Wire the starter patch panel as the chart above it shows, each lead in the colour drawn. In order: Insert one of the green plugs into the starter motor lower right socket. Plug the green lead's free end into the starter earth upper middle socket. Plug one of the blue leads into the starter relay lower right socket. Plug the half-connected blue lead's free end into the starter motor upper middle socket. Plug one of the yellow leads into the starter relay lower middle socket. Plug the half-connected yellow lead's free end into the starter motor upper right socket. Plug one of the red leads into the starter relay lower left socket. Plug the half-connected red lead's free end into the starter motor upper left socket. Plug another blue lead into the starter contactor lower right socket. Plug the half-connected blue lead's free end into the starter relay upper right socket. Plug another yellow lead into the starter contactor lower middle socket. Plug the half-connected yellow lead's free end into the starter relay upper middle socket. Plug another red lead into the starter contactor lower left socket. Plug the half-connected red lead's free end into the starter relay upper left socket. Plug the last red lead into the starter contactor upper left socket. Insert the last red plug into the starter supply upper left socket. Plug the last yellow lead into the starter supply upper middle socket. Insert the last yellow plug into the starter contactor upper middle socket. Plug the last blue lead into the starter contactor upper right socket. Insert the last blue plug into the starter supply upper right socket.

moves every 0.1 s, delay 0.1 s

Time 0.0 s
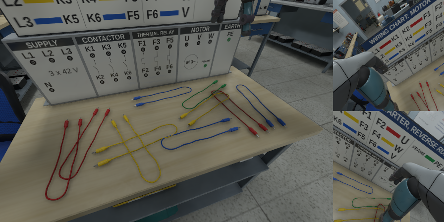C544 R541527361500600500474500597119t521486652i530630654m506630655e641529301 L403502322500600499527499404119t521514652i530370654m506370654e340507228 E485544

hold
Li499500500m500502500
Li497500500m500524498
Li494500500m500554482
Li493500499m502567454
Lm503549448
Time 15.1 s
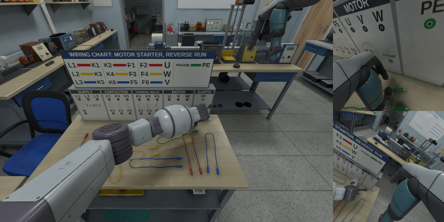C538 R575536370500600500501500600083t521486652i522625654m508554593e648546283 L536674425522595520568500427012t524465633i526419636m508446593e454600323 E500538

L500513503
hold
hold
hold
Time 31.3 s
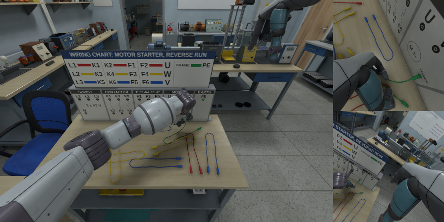C538 R575536370500600500501500600083t521486652i522625654m508554593e648546283 L526656412557575532581442492013t523467634i526419635m509446589e431604321 E500538

L521500483502527519500t501498500
L529509501504527519500
L531516517506527518500
L529518525508526517500e539483509
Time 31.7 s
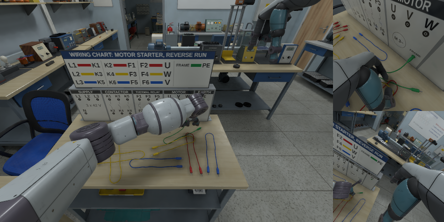C538 R575536370500600500501500600083t521486652i522625654m508554593e648546283 L536659408542590514582469452012t524465634i526419635m509445592e439596326 E500538

L525521528510526516500e536486506
L523524526512525515500e532493501
L519530522511521512500e528503497
L516534516509515508500e525510494
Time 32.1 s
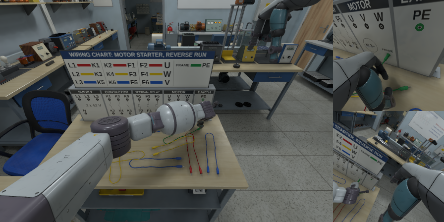C538 R575536370500600500501500600083t521486652i522625654m508554593e648546283 L545670419527595515564494424012t524465634i526419635m509445592e454593326 E500538

L510532510506509503500e519512493
L506524506e513510493
L502513503e507506496
hold
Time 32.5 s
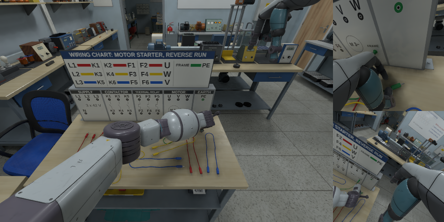C538 R575536370500600500501500600083t521486652i522625654m508554593e648546283 L548680422525595517558499418012t524465634i526419635m509445592e460597324 E500538

hold
hold
L502504502
L505507504
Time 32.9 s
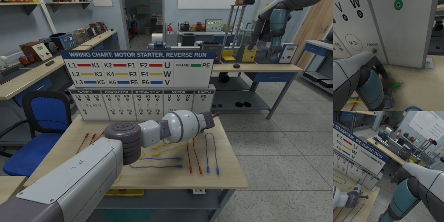C538 R575536370500600500501500600083t521486652i522625654m508554593e648546283 L548680422526595518558500419012t524465634i526419635m509445592e460597324 E500538

L506510504
L504511503500500501500
L502510502
L500506501
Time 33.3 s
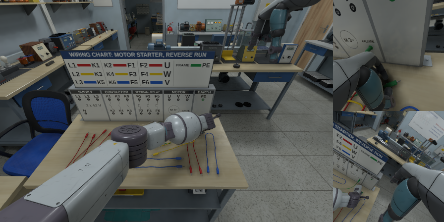C538 R575536370500600500501500600083t521486652i522625654m508554593e648546283 L550685423525595517558500418012t524465634i526419635m509445592e466599322 E500538

L500503500
hold
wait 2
Lt499498500i500503500
Lt499497500i500505500
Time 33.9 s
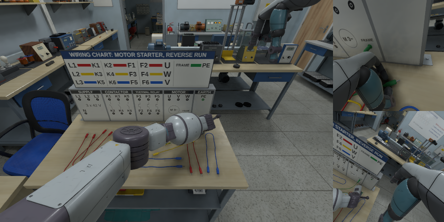C538 R575536370500600500501500600083t521486652i522625654m508554593e648546283 L550686423525595517558500419012t525464633i526419635m509445592e467599322 E500538

hold
Lt500497500i501505500
Li501505500
Li501505500
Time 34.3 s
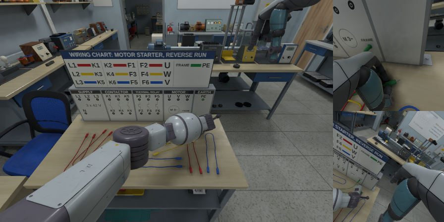C538 R575536370500600500501500600083t521486652i522625654m508554593e648546283 L550686423525595517558500419006t524461633i527425635m509445592e467599322 E500538

Lt500497500i500505500
Li500505500
L500501500t499496500i500505500
Lt500496498i501505497m500500499
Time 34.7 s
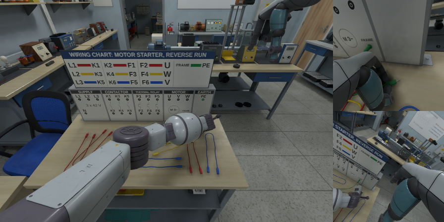C538 R575536370500600500501500600083t521486652i522625654m508554593e648546283 L550686423525595518558500419001t525459633i527430636m509445592e467599322 E500538

Lt501489495i502510493m500501496
Lt502484492i503514490
Lt502485493i503513492m500500496
Lt503484493i503514493m500500496
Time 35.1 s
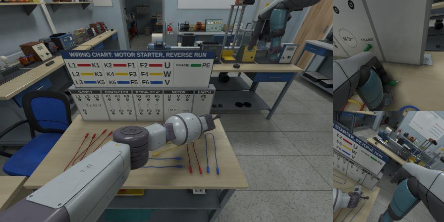C538 R575536370500600500501500600083t521486652i522625654m508554593e648546283 L550686423525595517558500419000t524458632i528432634m509446589e467599322 E500538

Lt502486494i500512494m500500496
Lm500500496
Lt502489495i502509495m500500496
L500495500500499500500t503486494i503512494m500500496
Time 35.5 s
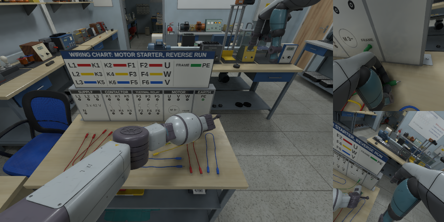C538 R575536370500600500501500600083t521486652i522625654m508554593e648546283 L550686423525595518558500419000t524458632i527432634m509446584e467599322 E500538

L500484499499498499500t503485493i503513493m500500496
L502473498496494497500m500499497
L502466495490488494500t503488494i497510495m500499498e501483507
L503465493485482490500t503490495i493507496m500498498e506482507
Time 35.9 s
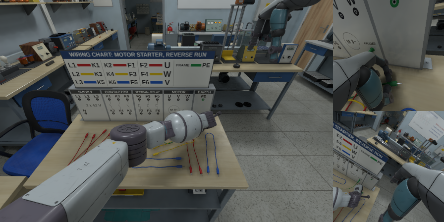C538 R575536370500600500501500600083t521486652i522625654m508554593e648546283 L550678422527595515563495423000t523457633i536435634m509445579e465595324 E500538

L503467493483478487500t505488494i495508495m500499499e507483506
L504470493483477485500t505486493i500512493e505481507
L504470493485477484500t504485492i502513491e498478509
L504468493486477482500t504484492i502514491e489475510
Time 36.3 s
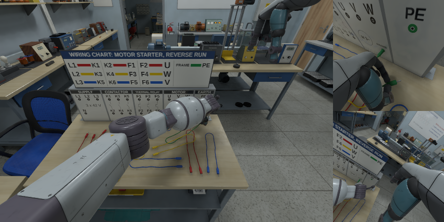C538 R575536370500600500501500600083t521486652i522625654m508554593e648546283 L552664419542591505579466450000t525457633i529432635m509444578e465587327 E500538

L503470491488478481500e481479510
L502469493490478480500e474481510
L503470493491478479500e471496505
L503470497493478478500
